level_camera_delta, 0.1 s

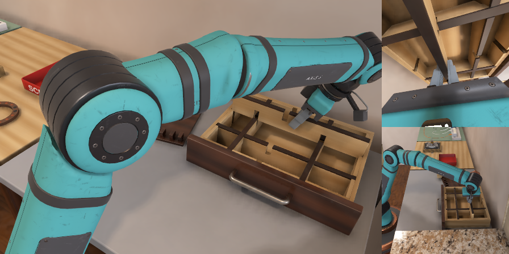R 282 495 667, -36 90 23, -53 0 -85, 12. Camera 588, 2 62 79, 100 -4 0

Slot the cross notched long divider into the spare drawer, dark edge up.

R499509500500500500488
